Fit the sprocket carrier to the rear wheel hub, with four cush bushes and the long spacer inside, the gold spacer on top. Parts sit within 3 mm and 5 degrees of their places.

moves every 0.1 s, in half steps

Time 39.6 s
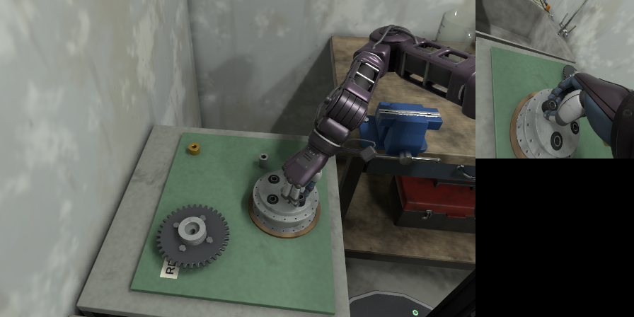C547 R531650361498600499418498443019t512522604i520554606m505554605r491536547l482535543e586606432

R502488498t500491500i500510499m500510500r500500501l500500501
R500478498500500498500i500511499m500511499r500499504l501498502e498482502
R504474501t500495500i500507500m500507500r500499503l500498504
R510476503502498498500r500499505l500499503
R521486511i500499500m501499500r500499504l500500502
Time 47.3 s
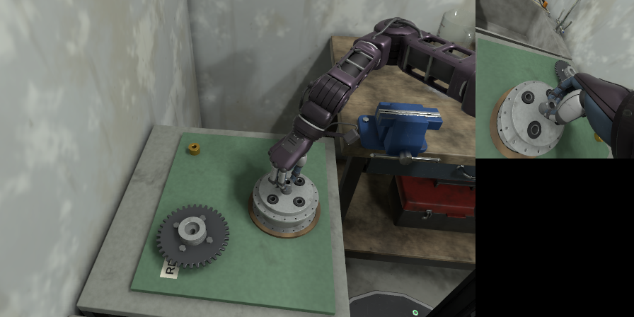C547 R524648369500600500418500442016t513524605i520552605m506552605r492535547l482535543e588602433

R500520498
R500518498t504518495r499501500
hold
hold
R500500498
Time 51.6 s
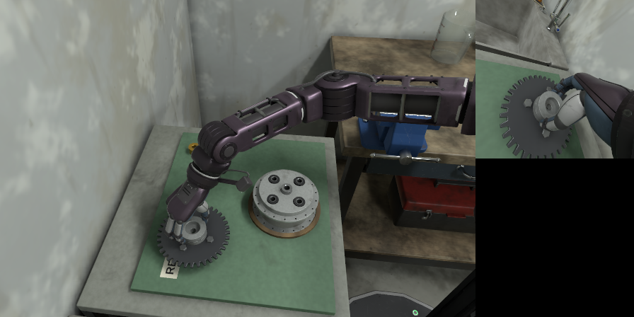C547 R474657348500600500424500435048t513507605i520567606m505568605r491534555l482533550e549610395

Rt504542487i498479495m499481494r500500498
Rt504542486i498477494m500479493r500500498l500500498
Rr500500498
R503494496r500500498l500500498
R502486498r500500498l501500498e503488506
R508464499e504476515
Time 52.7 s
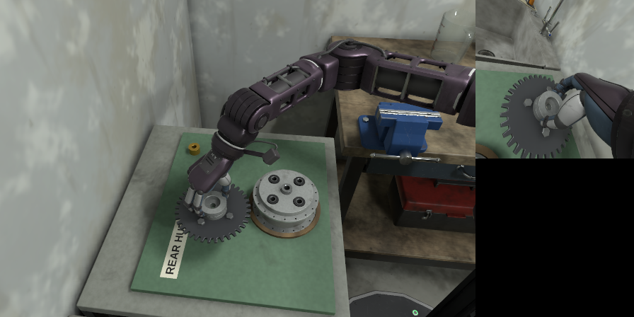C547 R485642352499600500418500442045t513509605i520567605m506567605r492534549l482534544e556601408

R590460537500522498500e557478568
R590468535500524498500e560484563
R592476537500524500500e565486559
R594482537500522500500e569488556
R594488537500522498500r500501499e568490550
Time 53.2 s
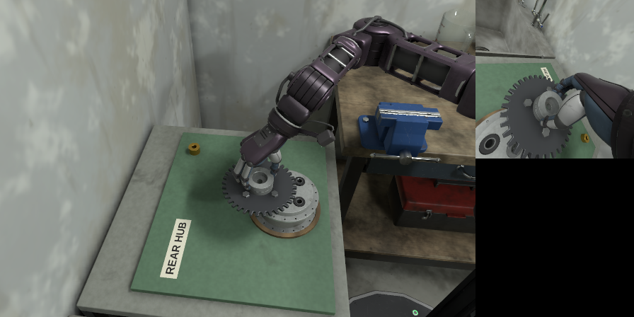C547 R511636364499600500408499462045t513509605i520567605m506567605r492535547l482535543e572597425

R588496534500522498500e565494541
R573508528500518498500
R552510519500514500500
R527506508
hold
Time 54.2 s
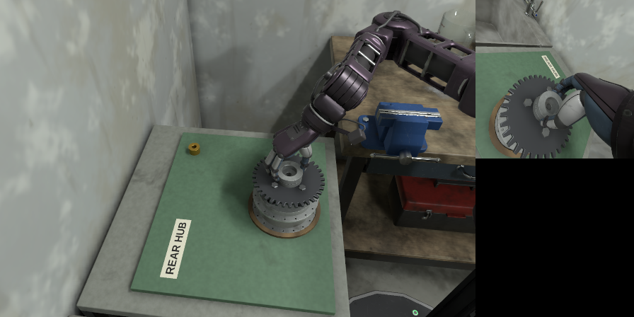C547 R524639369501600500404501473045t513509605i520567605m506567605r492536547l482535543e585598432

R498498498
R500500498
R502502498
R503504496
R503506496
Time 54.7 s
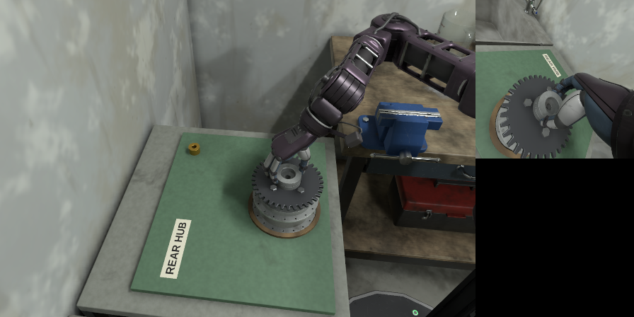C547 R524641370502600499403501474045t513509605i520567605m506567605r492536547l482535543e584599432

R503508496
R502510498
R502510498
R503508496
R503508496
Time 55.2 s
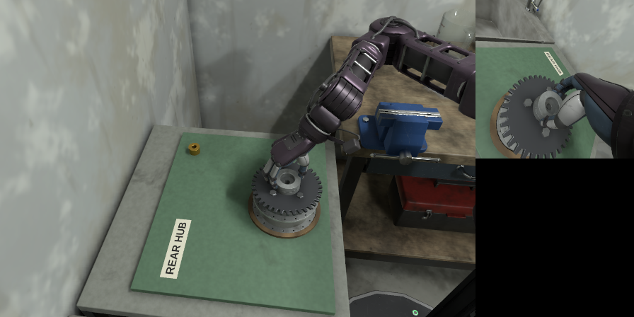C547 R524645369502600499403501474045t513509605i520567605m506567605r492536547l482535543e584601432

hold
hold
hold
R502502498t502533492i499483497m499485496
R502500498t500512499i500494499m500495499
Rt500499500i500501500m500501500
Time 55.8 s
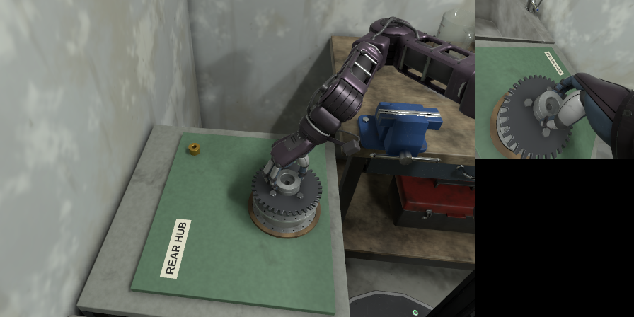C547 R524646369501600499403501474046t513509605i520567605m506567605r492536547l482535543e584601432

R500496500t500497500i500503500m500503500
R491482509500504500500t500495499i499505500m500505500
R475470521500508500500t500488499i500513500m500513500r500500503l500499503
R450476540502516500500t500490499i500509500m500509500r500499503
R430492557502522500500t500495500i500504500m500504500r500498506l500498504
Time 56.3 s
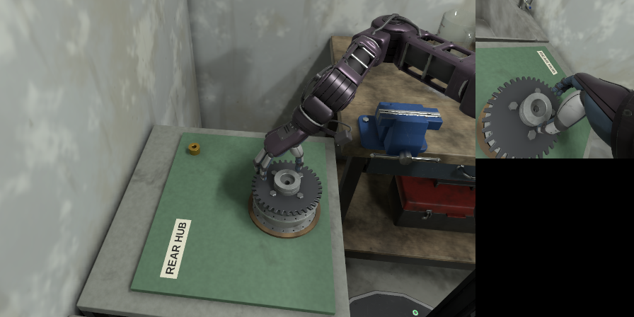C547 R519642374502600499402501480069t513497604i520579606m506579605r492535549l482534545e584599432

R420504566500526502500t500502500r500499503l500500503e485496492
R420510566502526502500t500505501l500500501
R420512566502526502500r500500502l500500501
R420518566502526500500l500500501
R420520566502526502500t500501500
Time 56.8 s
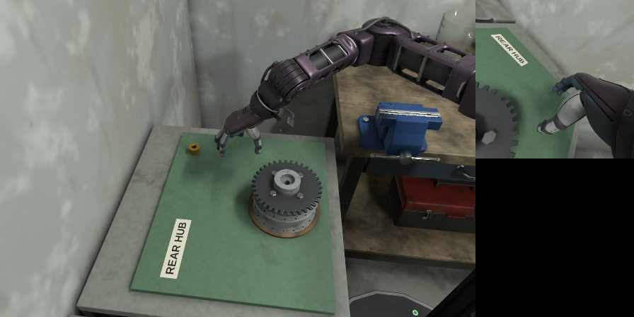C547 R498644392501600499400502503065t513500605i520578606m506578605r492534553l481534548e577600428

R423522564502524502500r500500502l501499502
R423524564502526502500
R423528564502526502500
R425536562504524503500
R432542557504522503500e443516446
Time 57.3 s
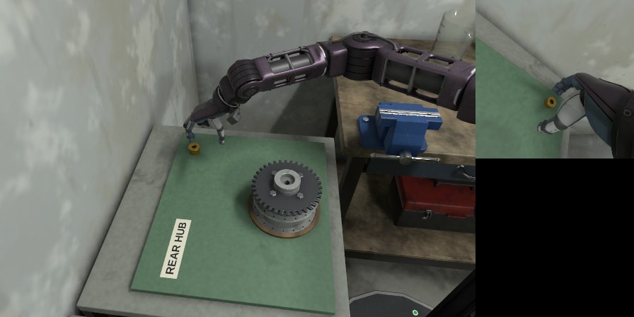C547 R477651409501600499403501525065t513501605i520578606m506578605r492534555l482533550e565604419

R450544542502518502500e454514451
R468542524502512502500
R486526510
hold
hold
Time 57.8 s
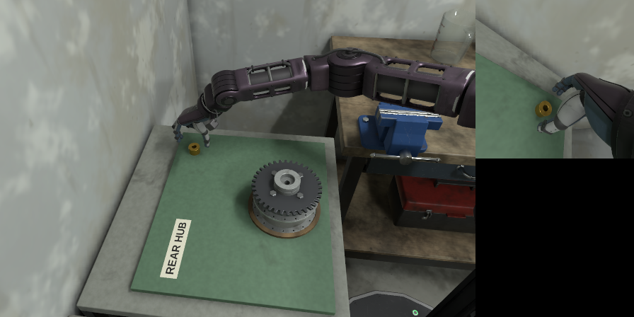C547 R469660416500600500406500534065t513501605i520578606m506578605r492534555l482533550e558607411

R500498498
R500500498
hold
Rt500504500i500496500m500495500
R502502498
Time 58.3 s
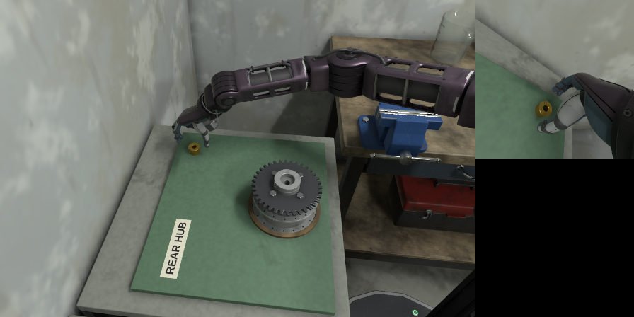C547 R469660416500600500406500534063t513501605i520577606m506577605r492534555l482533550e558607410

R502506498t500504500m500495500
R502508498t500504500i500496500m500495500
R502510498t500504500m500495500
R502510498t500504500i500496500m500495500
R502508498t500504500i500496500m500495500
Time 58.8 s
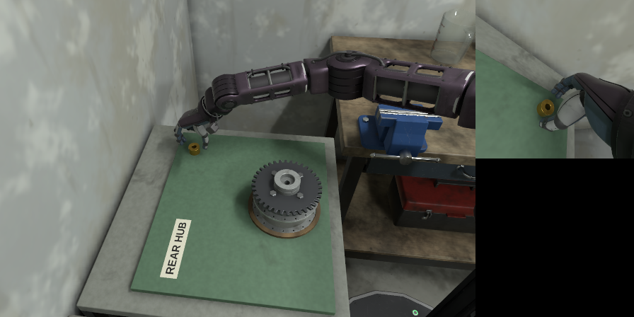C547 R469662416500600500406500534051t513507605i520572606m506569605r492534555l482533550e558608410

R503506496t500504500i500496500m500495500
R503506496t500504500i500496500m500495500
R502506498t500504500i500495500m500494500
R502506498t500504500i500495500m500494500
R502504498t500504500i500495500m500494500
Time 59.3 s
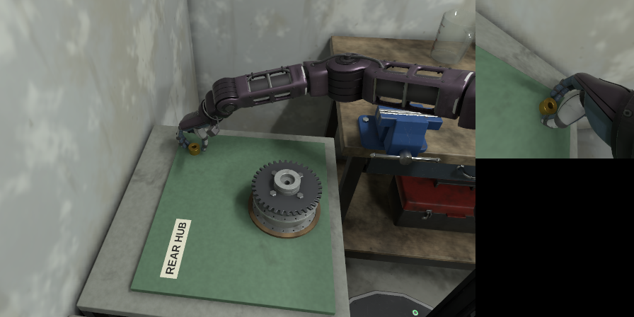C547 R469665416500600500406500534037t513513605i520564606m506560606r492534555l482533550e558609409

R502504498t500504500i500494500m500494500
Rt500504500i500494500m500494500
Rt500505500i500494500m500497500
Rt500505500i500494500m500501500
Rt499500500i500494500
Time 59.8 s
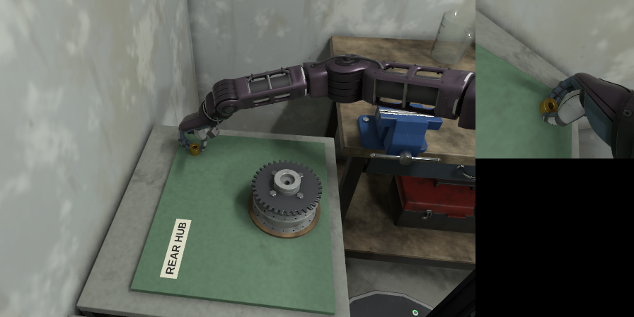C547 R469665416500600500406500534025t513518605i520557606m506555606r492534555l482533550e558610409

Rt500502499i500497499m500498499
Rt501508498i500496498m499495498
Rt502514497i499495498m499492498r500500497l500500498
Rm500494498l501500498
Rt501512498
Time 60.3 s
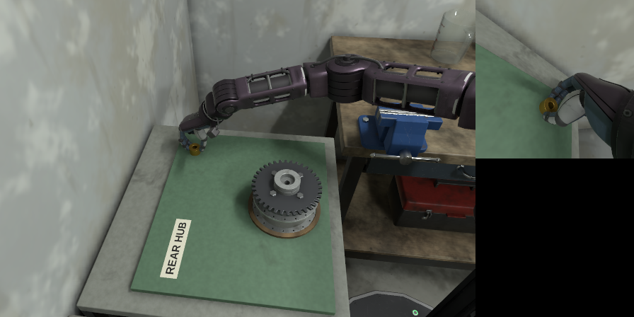C547 R469666416500600500406500534022t513519604i520555605m505553605r492534553l482533549e558610409

R503494496i499494498r500500498l501500498
R514476486500494500500r500500498
R530456472500488500500r500500498l500500498
R550444456500482500500t500513497r500500498l500500498
R566442444500478500500t500514497i499493499m499494498r500500498
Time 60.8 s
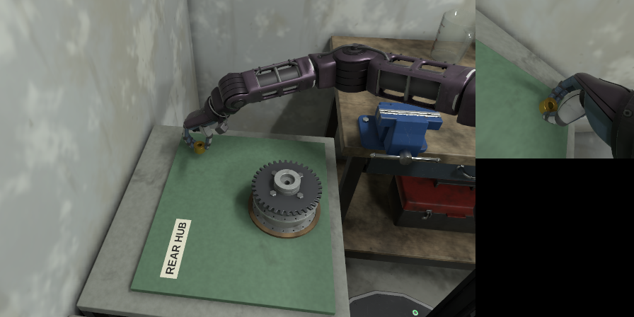C547 R475659411500600500404500527022t513519605i520555605m506553605r492534551l483533546e564607417

R575444438500474500500t501516496i499492498r500500498l500500498
R578446432500472500500m499493497r500501498l500501498e552474546
R578452432498472498500m500493497e545472536
R578454432498470498500
R578456432500470498500
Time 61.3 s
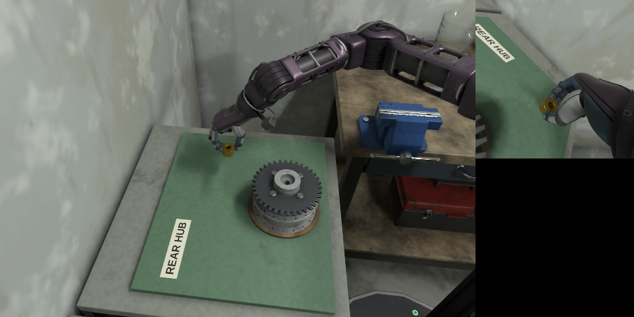C547 R494646395500600500400500503021t513520605i520555605m505553605r492535548l482534544e577600428

R578458432500472498500r499501499l500501499
R580462430498472498500
R580464430498470500500
R582470429498468500500
R580480432500470498500
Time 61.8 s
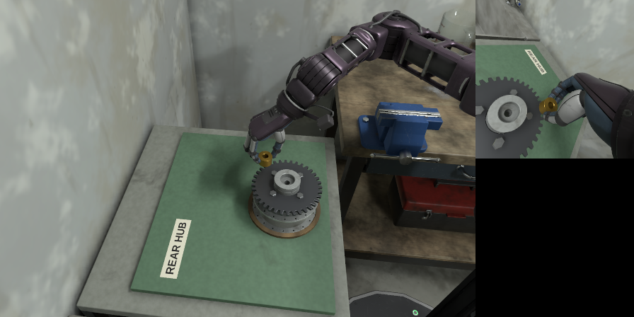C547 R513637380499600500402499480021t513520605i520555605m505553605r491535547l482535543e584597432

R564498442500476498500
R544514460500484498500
R523514477498492498500
hold
hold
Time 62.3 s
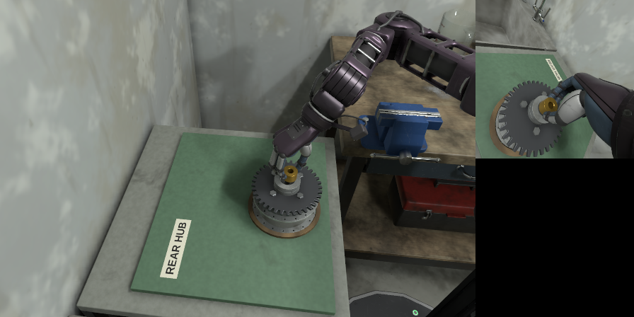C547 R525638369500600500406500465021t513520605i520555605m505553605r491535547l482535543e586598433

hold
R496500499
R494502501498500500500
R496504499
R500504498e502496500
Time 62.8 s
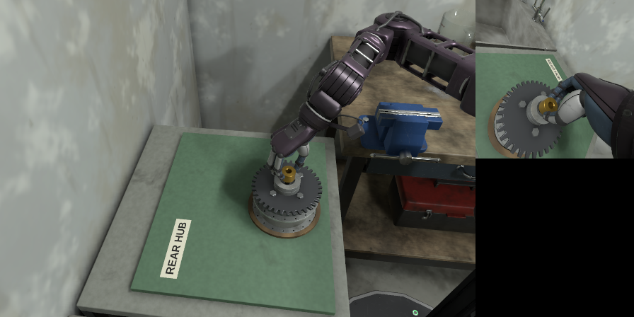C547 R524639370501600499406500465021t513520605i520555605m505553605r491535547l482535543e586598433

R500508498e504496503
R500510498
R502514498
R502512498
R500508498
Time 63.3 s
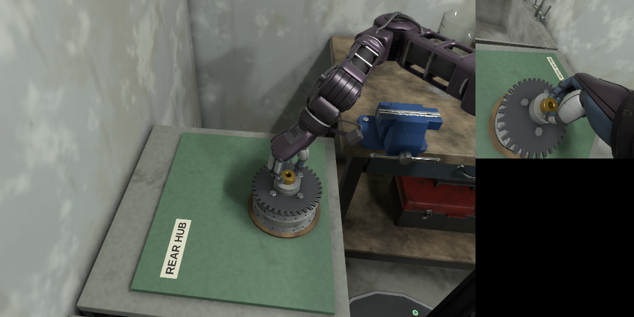C547 R524642370501600499406500465021t513520605i520555605m505553605r491535547l482535543e586599433

hold
hold
R500502498t501512497i499494498m500495498r500501500
Rt500504499i500498499m500498499r500501500
Rt500499500i500501500m500501500r500499500
R500496498t500497500i500503500m500503500r500499500
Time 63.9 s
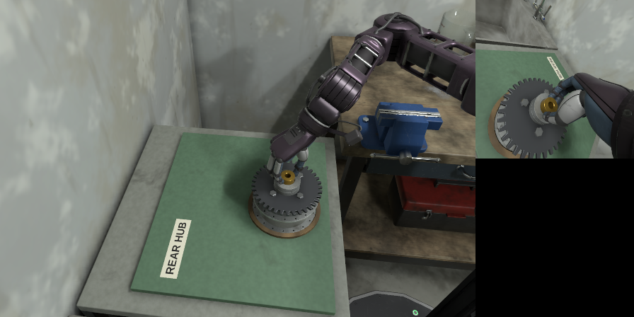C547 R524642370501600499406500465023t513519604i520556605m505554605r491536547l482535543e586599433

R502478498t500495500i500505500m500505500
R503454496t500484500i500518500m500519500r500499503l500499501
R501432496t500482500i500521500m500523500l500499504
R501420496t500486500m500518500r500499506
R500416498
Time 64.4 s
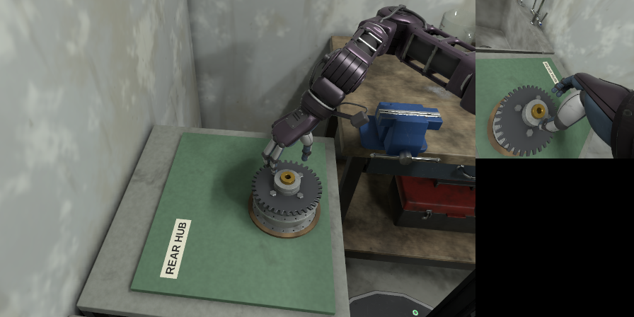C547 R524629370501600499406500465063t513501605i520577606m505576605r492534551l482533546e585594433

R500418498t500499500l501499503e495458495
R500434498r500500502e501450496
R500452498r500500502e503458496
R502474498l500500502
hold
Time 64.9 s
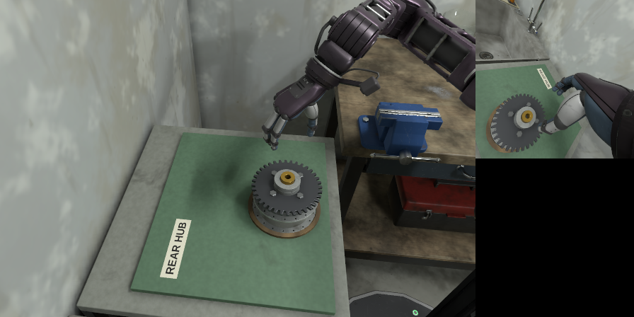C547 R524614370501600499406500465066t513500605i520579605m505579605r492534555l482532549e585585432

R500500498
hold
hold
hold
hold
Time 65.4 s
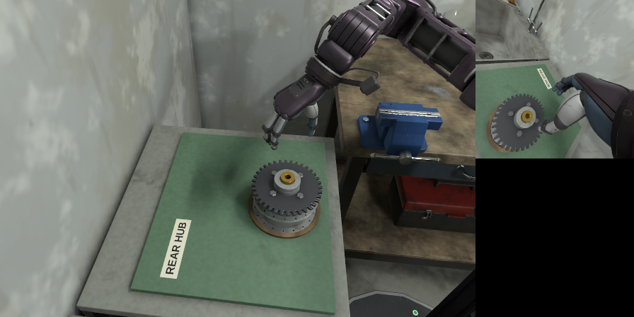C547 R524614370501600499406500465066t513500605i520579605m505579605r492534555l482533550e585585432

hold
hold
hold
hold
hold
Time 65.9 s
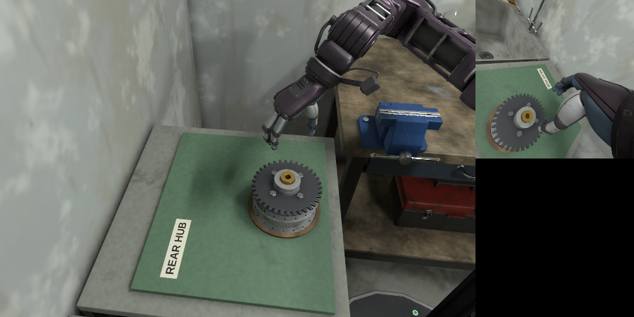C547 R524614370501600499406500465066t513500605i520579605m505579605r492534555l482533550e585585432

done
